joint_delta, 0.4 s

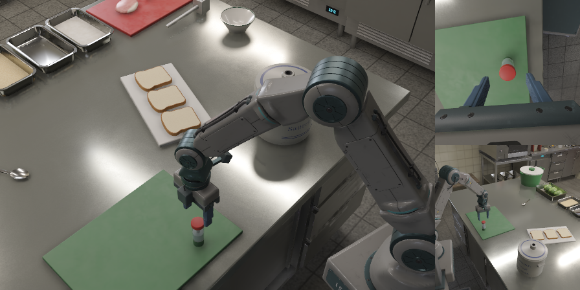R joints 54 31 2 106 -2 43 -62, 358 -393 141, -1 0 -100, -20 98 0, 64. Torso joints 592. Base. Camera 727 280 1159, -38 -59 -71, -85 53 0

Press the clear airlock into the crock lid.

R500515500504500481500500 B500500500
